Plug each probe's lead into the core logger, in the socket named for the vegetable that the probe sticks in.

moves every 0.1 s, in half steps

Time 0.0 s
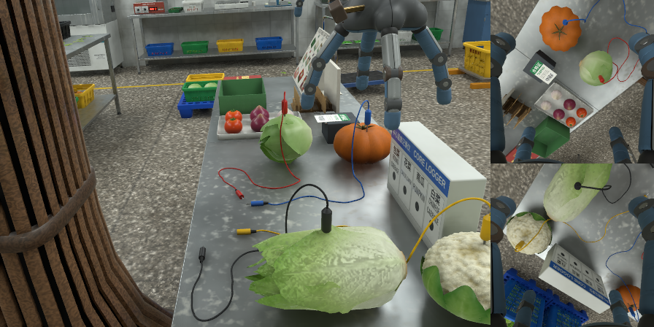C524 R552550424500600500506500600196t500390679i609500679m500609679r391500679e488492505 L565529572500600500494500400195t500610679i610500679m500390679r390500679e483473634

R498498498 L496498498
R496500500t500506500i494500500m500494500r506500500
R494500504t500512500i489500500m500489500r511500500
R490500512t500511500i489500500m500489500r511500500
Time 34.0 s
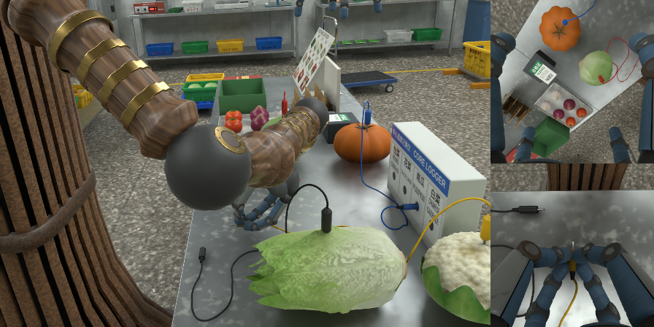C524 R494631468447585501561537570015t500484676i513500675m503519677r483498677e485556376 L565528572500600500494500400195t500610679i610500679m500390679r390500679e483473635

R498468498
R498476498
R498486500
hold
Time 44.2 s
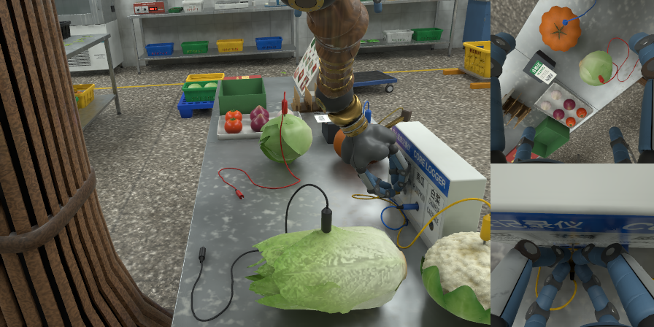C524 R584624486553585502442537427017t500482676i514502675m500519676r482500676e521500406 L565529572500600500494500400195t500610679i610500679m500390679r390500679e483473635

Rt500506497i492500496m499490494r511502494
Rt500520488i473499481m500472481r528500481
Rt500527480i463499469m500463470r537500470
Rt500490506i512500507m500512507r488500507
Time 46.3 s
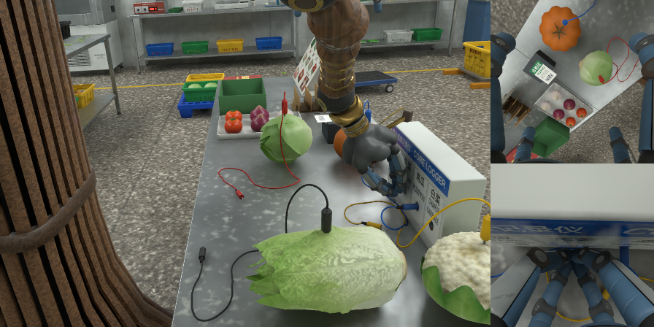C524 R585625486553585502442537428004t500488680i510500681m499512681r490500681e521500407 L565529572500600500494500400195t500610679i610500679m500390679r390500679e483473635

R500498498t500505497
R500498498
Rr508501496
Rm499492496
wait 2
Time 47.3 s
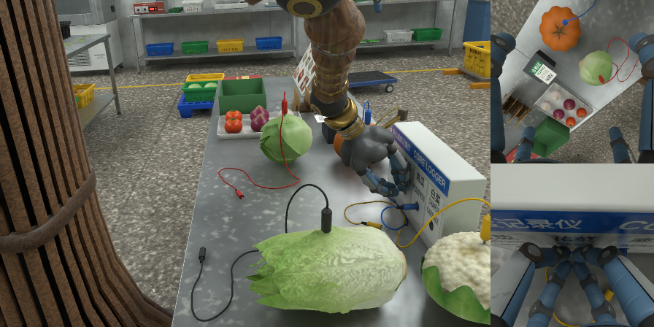C524 R586624486562579501446543428018t500481679i517501679m499518679r483500679e520502406 L565529572500600500494500400195t500610679i610500679m500390679r390500679e483473635

R490504498501502456500m500515500
R490508498501502448500t500490500i509500500
R488512498501500444500t500492502i506499501m500503500e474608504
R488516500501500446500t500498502i500499501m500498500r502500500e460628497
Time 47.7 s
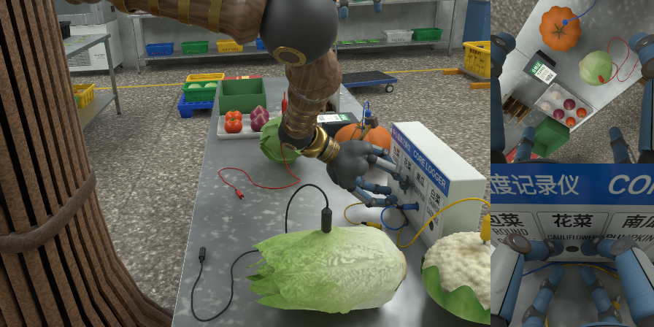C524 R585625485586551501465561429042t500468679i530501679m499530679r470500679e517518406 L565529572500600500494500400195t500610679i610500679m500390679r390500679e483473635

R486516498501502458500t500502501i496499500m500495500r505500500e458616497
R488512498502500470500t500505500i495499500m501495500r505500500e464588498
R494506498500500482500t500506500i494500500m501494500r506500500e476552500
R498502498t500505500i495500500m501494500r506500500
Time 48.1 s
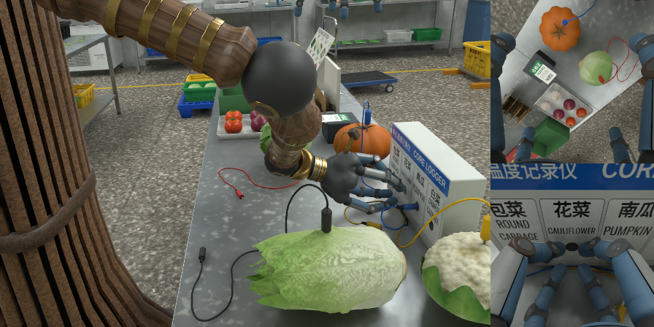C524 R584627485594534501476566429030t500474679i524500679m500524679r476500679e510536405 L565528572500600500494500400195t500610679i610500679m500390679r390500679e483473635

Rt500505500i494500500m500494500r506500500
R500500498t500506500i494500500m500494500r506500500
Rt500506500i494500500m500494500r506500500
Rt500506499i494500499m500494499r506500499
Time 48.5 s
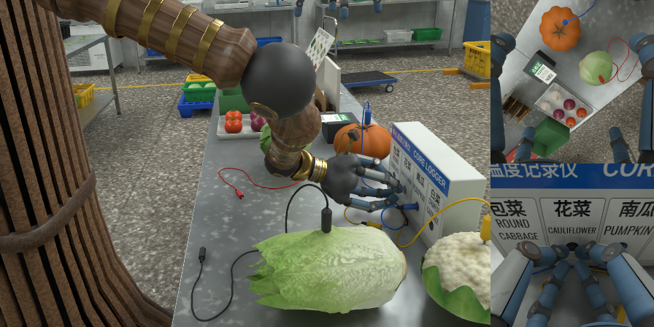C524 R584627485594534501477566429016t500481679i518500680m500517680r483500680e510537405 L565529572500600500494500400195t500610679i610500679m500390679r390500679e483473635

Rt500506499i493500499m500493499r507500499
Rt500505500i494500500m500494500r506500500
Rt500504500i495500500m500495500r505500500
Rt500504500i494500499m500494499r506500499
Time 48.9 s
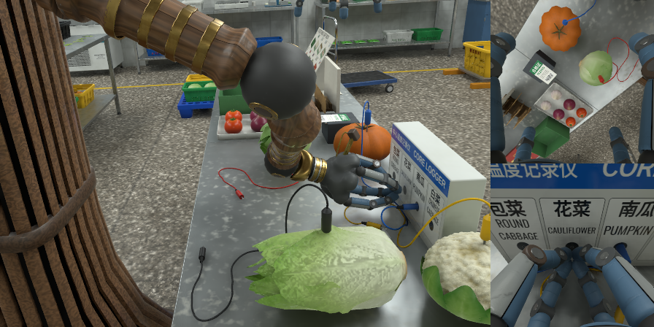C524 R584627485594534501477566429006t500487679i513500680m500512680r488500680e510537405 L565529572500600500494500400195t500610679i610500679m500390679r390500679e483473635

Rt500505500i493500499m500494499r506500499
Rt500506500
R496498498t500501499i500500498m500501498r499500498
R486496496500502502500t500494498i506500497m500506497r494500497
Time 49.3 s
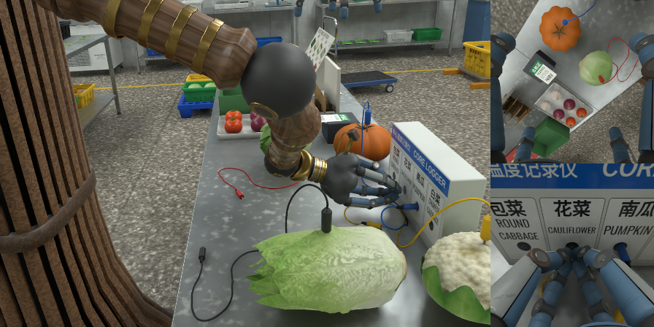C524 R583627485594534501476566429005t500488680i512500680m500512680r488500680e510537405 L565529572500600500494500400195t500610679i610500679m500390679r390500679e483473635

R472496494500506506500t500486500i511500498m500511498r489500498
R460492493502514516500t500484499i516500499m500516499r484500499
R452490489502524526500i514500500m500514500r486500500
R456486485504530532500
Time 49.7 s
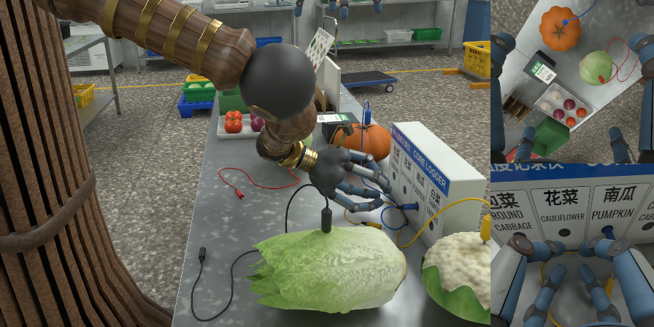C524 R574626483587548489458563434036t500472679i527500678m500527678r473500678e509537403 L565528572500600500494500400195t500610679i610500679m500390679r390500679e483473635

R460488485506532536500t500498500r496500501
R462488485509534538500
R464488484510534536500t500502500i499500500m500499500r501500500
R466488484512532534500t500505500i496500500m500496500r505500500
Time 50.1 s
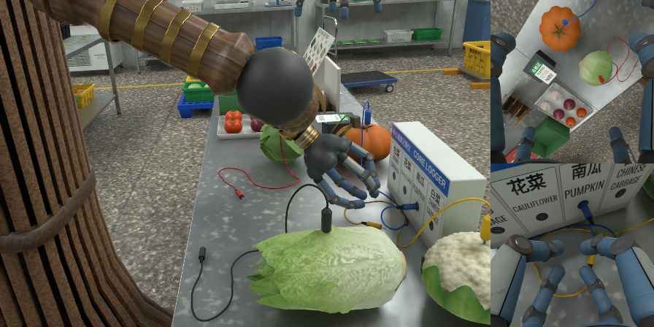C524 R566625479567570475428551452038t500472679i529500678m500529678r471500679e508538401 L565529572500600500494500400195t500610679i610500679m500390679r390500679e483473635

R470488482512530532500
R472488482512528528500t500501500i500500501m500499500r501500500
R476490484512522522500t500506498i492500497m500492497r508500496
R480492486508514514500t500501500i499500500m500499500r501500500
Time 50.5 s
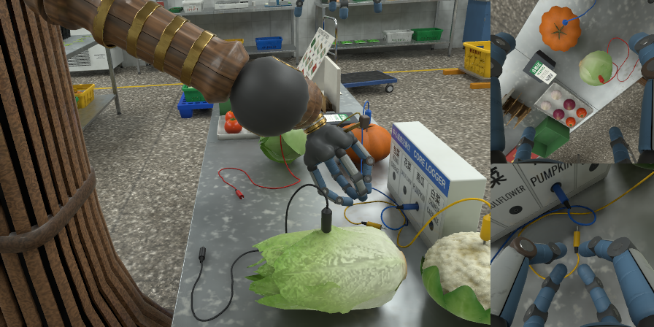C524 R560623476547583472413540471027t500477678i524500678m500524677r477500677e506540397 L565529572500600500494500400195t500610679i610500679m500390679r390500679e483473635

R484494490504508508500t500503498i496500498m500496498r505500498
R488496494t500497501i502500502m500502502r497500502
R496498496t500498501i501500501r498500501
hold
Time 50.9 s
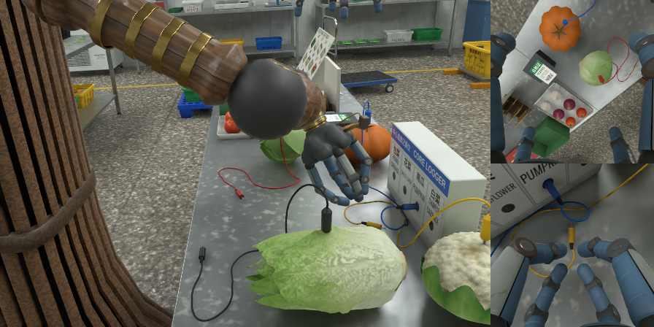C524 R558623475545585471411538474030t500476679i525500679m500525679r476500678e505541395 L565529572500600500494500400195t500610679i610500679m500390679r390500679e483473635

hold
R512508490t500502500i498500500m500498500r501500500
R526518482500502500500t500503499i496500499m500495498r503500499
R538528475t500501500i498500500m500498500r502500500
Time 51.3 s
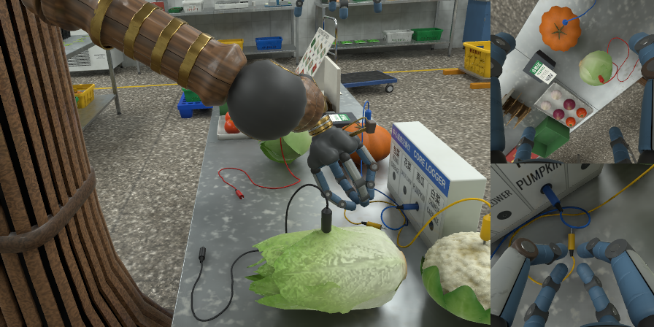C524 R562626473544585471411538474025t500478678i522500678m500522678r477500678e505541395 L565528572500600500494500400195t500610679i610500679m500390679r390500679e483473635

R542532471t500502499i497500499m500496498r503500499
R534536476500500500500t500500501i501500501m500501501r500500501
R520538484
R506532494
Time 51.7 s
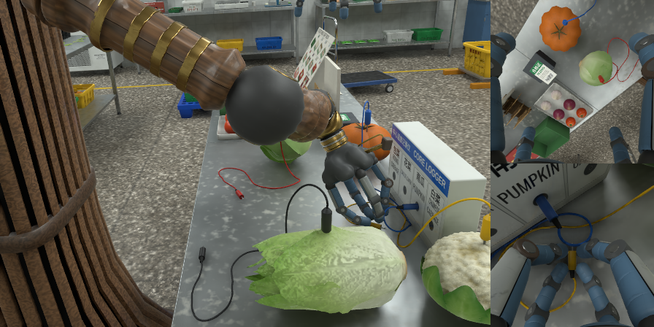C524 R569634468544585470411537475025t500478679i522500679m500522679r478500679e504543396 L565529572500600500494500400195t500610679i610500679m500390679r390500679e483473635

R500522498
R496514498
R496510498
R498508498m499501500r499501500
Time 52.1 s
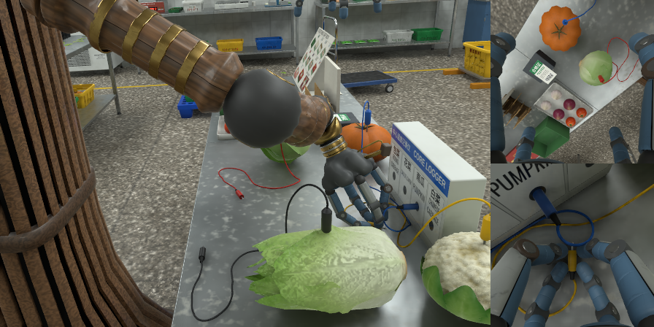C524 R569637469544585471411537474024t500477679i523500679m502521678r479498678e503544396 L565528572500600500494500400195t500610679i610500679m500390679r390500679e483473635

Rr498502501
Rm498503501r497503501
Rt500504500i497500500r500502502
Rt500506500i495500500r497502502
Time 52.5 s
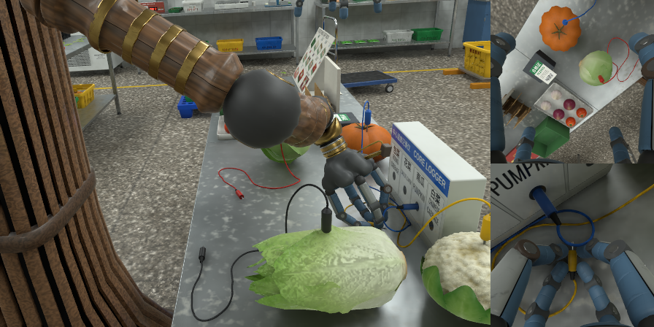C524 R569637469544585471411537474021t500480679i522500679m502521677r481498678e503544396 L565529572500600500494500400195t500610679i610500679m500390679r390500679e483473634

R498504498t500503499i497500499r498502501
R496506498t500504498i494500497m498496499r503502499
Rt500505497i492500496m498493498r507502498
hold
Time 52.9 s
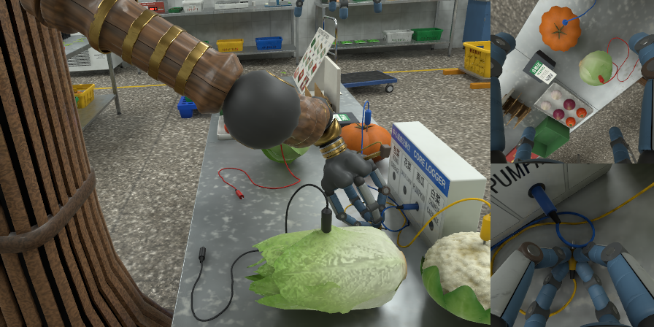C524 R569638469544585471411537474012t500486677i514500676m503517677r484497677e503545397 L565529572500600500494500400195t500610679i610500679m500390679r390500679e483473634

hold
Rr504503498
hold
hold
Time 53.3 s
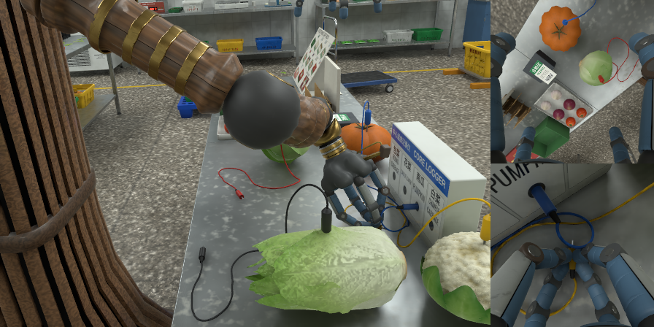C524 R569638469544585471411537474011t500487676i513500676m504517677r484497677e503545397 L565528572500600500494500400195t500610679i610500679m500390679r390500679e483473634

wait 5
R500494498
R498486498
R490478502
R480474510
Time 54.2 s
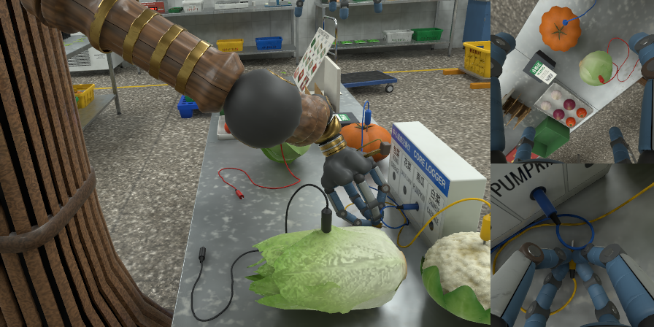C524 R568635469544585471411537474011t500487676i513500676m503517677r484497677e503544396 L566529572500600500494500400195t500610679i610500679m500390679r390500679e483473635

R474468514
R474464514
R480468510
R486476506
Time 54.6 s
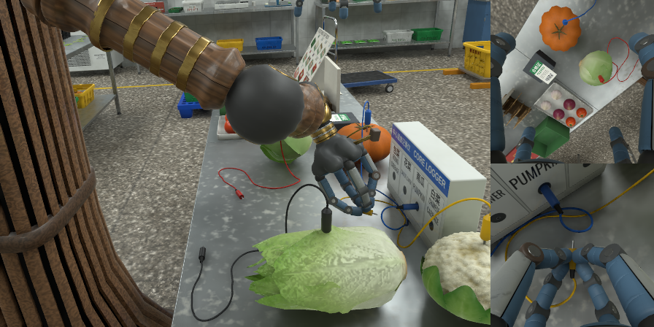C524 R564629472544585471411538474011t500487676i512500676m503517677r484497677e504542396 L565528572500600500494500400195t500610679i610500679m500390679r390500679e483473635

R492486502
hold
hold
R500494502500496500500
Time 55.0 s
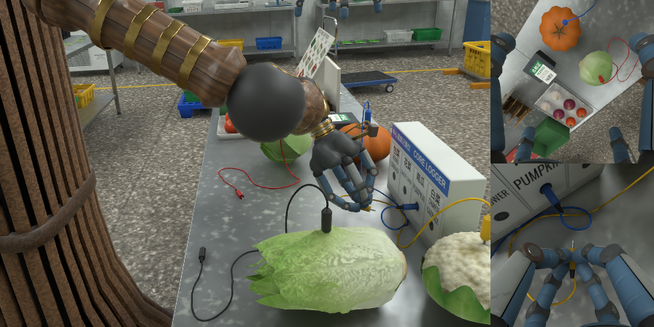C524 R562627473544585471411537474011t500487676i512500676m503517677r484497677e505542396 L565529572500600500494500400195t500610679i610500679m500390679r390500679e483473635

R504488506500490500500
R510488510500480500500
R514490514500468500500
R518490520500460500500
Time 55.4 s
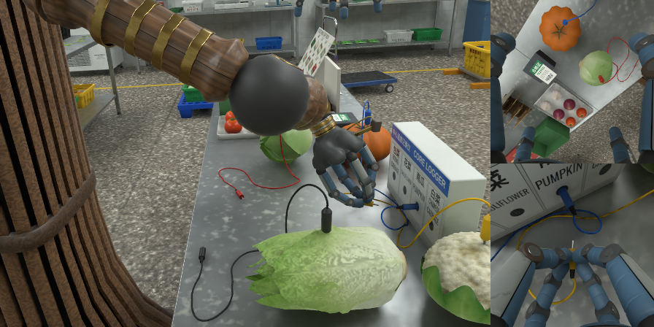C524 R565625476548585477416537461011t500487676i512500676m503517677r484497677e506538394 L565529572500600500494500400195t500610679i610500679m500390679r390500679e483473635

R522490526502456500500
R526494526502456500500
R526496524500460500500
R530496520502466500500
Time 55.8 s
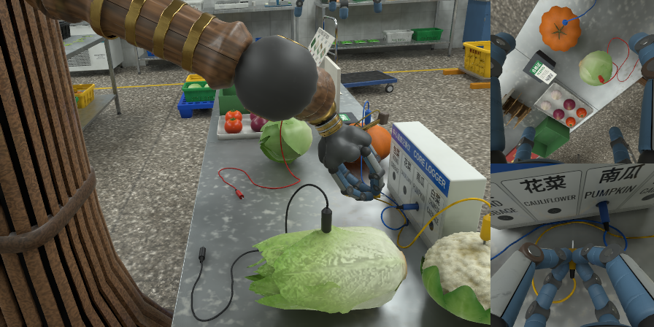C524 R571624482553585493432537436011t500487676i512500676m503517677r484497677e508532391 L565528572500600500494500400195t500610679i610500679m500390679r390500679e483473635

R532498518502472500500
R534500510502482500500
R532500504
R524500502
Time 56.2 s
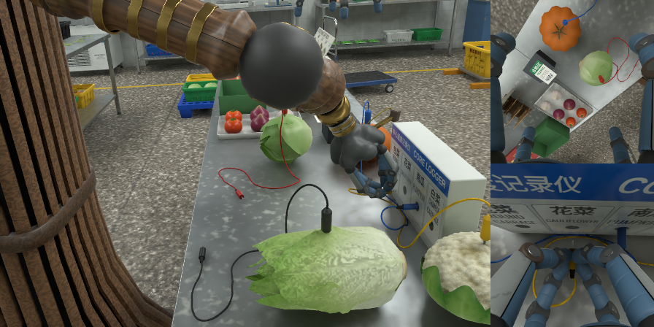C524 R579624485553585501442537427011t500487676i512500676m503517677r484497677e510529391 L565529572500600500494500400195t500610679i610500679m500390679r390500679e483473635

R514500500
R506498498
hold
hold
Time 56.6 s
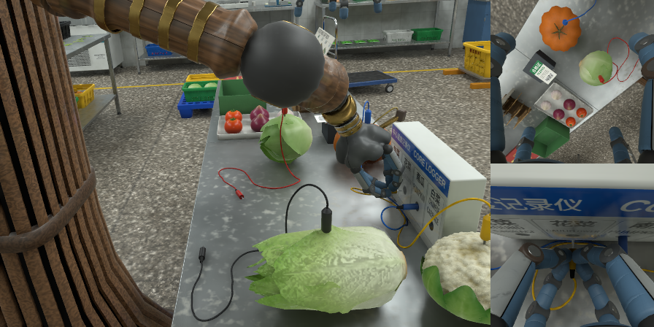C524 R581624485553585501442537428011t500487676i512500676m503517677r484497677e510528392 L565529572500600500494500400195t500610679i610500679m500390679r390500679e483473635

hold
R500498500500498498500
R504498500
R506498500
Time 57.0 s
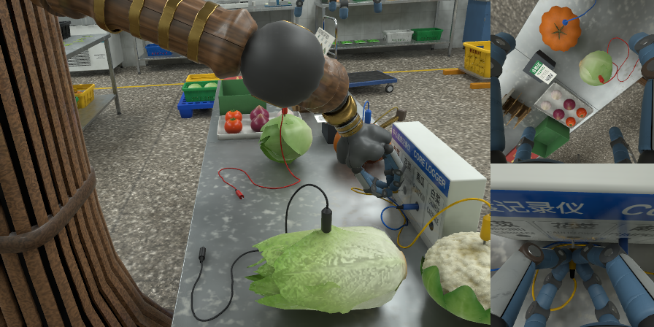C524 R582624486553585502443538427011t500487676i512500676m503517677r484497677e510528392 L565529572500600500494500400195t500610679i610500679m500390679r390500679e483473635

R506498500
R506498498
R504498498
hold
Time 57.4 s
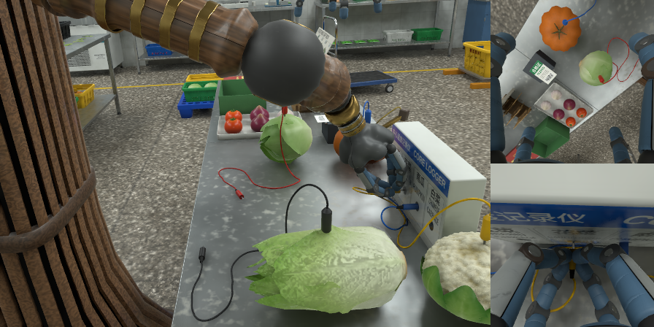C524 R583624486553585502443538427011t500487676i512500676m503517677r484497677e510528393 L565529572500600500494500400195t500610679i610500679m500390679r390500679e483473635

R500498498
hold
Rm497495498
Rt500503499i495500498m497491496r508503496
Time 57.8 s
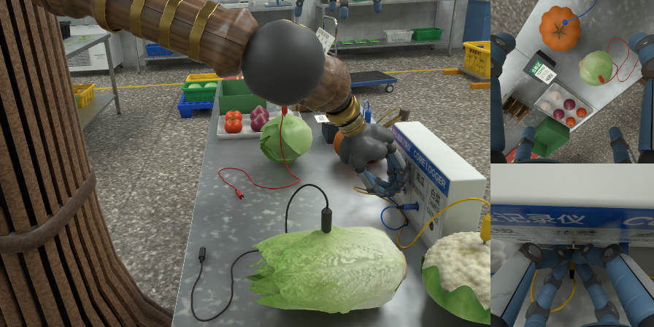C524 R584624486553585502443538427011t500487676i512500676m503518677r484497677e510528393 L565529572500600500494500400195t500610679i610500679m500390679r390500679e483473635

Rt500513492i482500488m497478486r522503486
Rt500522484i468500475m497464473r535503473
Rt500516489i475499481m497471479r530504479
Rt500509494i484499489m497480487r520504487
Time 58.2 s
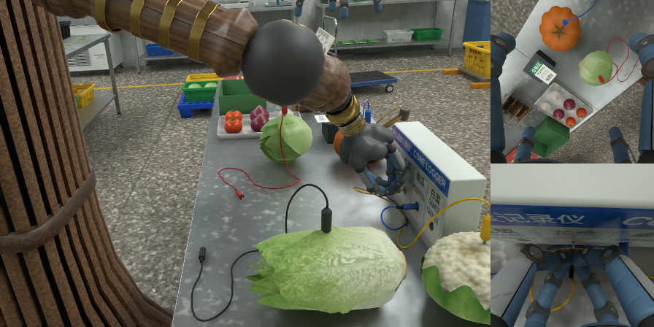C524 R584624486553584502443538427003t500491674i509501673m503514676r487496676e510528393 L565528572500600500494500400195t500610679i610500679m500390679r390500679e483473635

Rt500503498i493499495m497489493r512505493
Rt500492504i511500505m496507503r493505503
Rt500495504i511500505
hold
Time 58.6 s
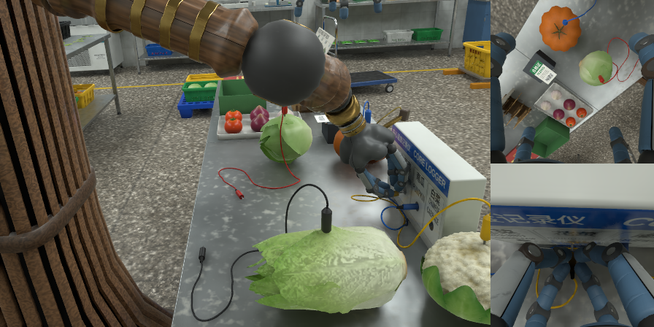C524 R584624486553585502443538427015t500485678i518501678m499519678r481500678e510528393 L565529572500600500494500400195t500610679i610500679m500390679r390500679e483473635

Rt500501501i505500502m499503501
Rt500503501m500502501r498500501
hold
Rt500504500i501499500
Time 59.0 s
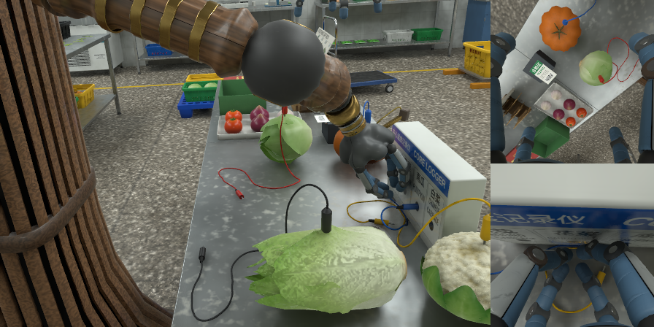C524 R584624486553585502443538427014t500488679i521501679m499522679r479501679e510528393 L565529572500600500494500400195t500610679i610500679m500390679r390500679e483473635

Rt500505500i500499500m501500500r500499500
Rt500505500
Rt500505497i492499496m501491496r509500496
Rt500517488i473500484m500473484r527500484
